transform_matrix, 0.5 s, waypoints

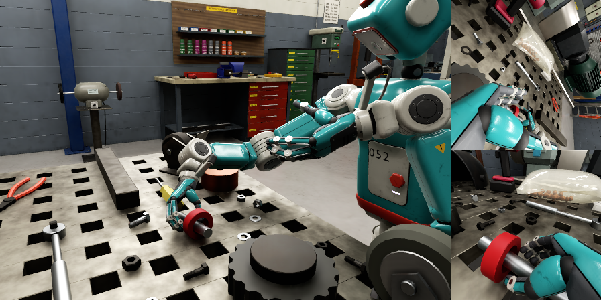R 474 -126 23, -12 71 -70, 99 17 0, 31, tips 10 10 82, 13 51 83, 3 51 83, -8 51 80, -18 52 72. L 392 33 233, 39 -91 14, -73 -22 65, 63, tips 10 8 81, 14 -68 83, 2 -70 83, -8 -70 81, -19 -68 68. Camera 669 370 315, -46 -85 -27, -88 47 1
right matrix: -0.114 0.986 -0.120 0.474 0.686 0.166 0.708 -0.126 0.718 -0.002 -0.696 0.023; gripper: 0.031; thumb: 0.010 0.010 0.082; index: 0.013 0.051 0.083; middle: 0.003 0.051 0.083; ring: -0.008 0.051 0.080; little: -0.018 0.052 0.072
left matrix: 0.557 -0.731 0.394 0.392 0.354 -0.220 -0.909 0.033 0.751 0.646 0.137 0.233; gripper: 0.063; thumb: 0.010 0.008 0.081; index: 0.014 -0.068 0.083; middle: 0.002 -0.070 0.083; ring: -0.008 -0.070 0.081; little: -0.019 -0.068 0.068

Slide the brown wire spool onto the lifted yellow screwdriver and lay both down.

right matrix: -0.114 0.986 -0.121 0.476 0.686 0.166 0.708 -0.139 0.718 -0.002 -0.696 0.043; gripper: 0.030; thumb: 0.009 0.010 0.082; index: 0.014 0.051 0.083; middle: 0.002 0.051 0.083; ring: -0.008 0.051 0.081
left matrix: 0.553 -0.739 0.385 0.391 0.344 -0.218 -0.913 0.033 0.759 0.637 0.133 0.233; gripper: 0.053; thumb: 0.010 0.000 0.083; index: 0.014 -0.066 0.083; middle: 0.002 -0.069 0.083; ring: -0.008 -0.067 0.081; little: -0.018 -0.066 0.069
